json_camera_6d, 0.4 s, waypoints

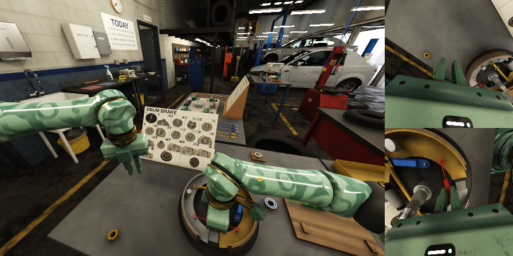R 69 276 380, 1 86 51, -26 50 -83, 9. L -185 134 413, 0 85 52, 97 -12 20, 16. Base. Head 14 31. Camera 1395, 0 -86 -51
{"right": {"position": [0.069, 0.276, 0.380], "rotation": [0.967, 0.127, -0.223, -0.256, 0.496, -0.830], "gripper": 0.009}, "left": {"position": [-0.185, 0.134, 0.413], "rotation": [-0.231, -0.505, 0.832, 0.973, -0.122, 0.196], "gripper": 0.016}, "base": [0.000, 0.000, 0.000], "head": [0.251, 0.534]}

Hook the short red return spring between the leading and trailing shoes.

{"right": {"position": [0.071, 0.280, 0.383], "rotation": [0.967, 0.127, -0.223, -0.256, 0.496, -0.830], "gripper": 0.000}, "left": {"position": [-0.184, 0.134, 0.414], "rotation": [-0.231, -0.505, 0.832, 0.973, -0.122, 0.196], "gripper": 0.016}, "base": [0.000, 0.000, 0.001], "head": [0.251, 0.534]}
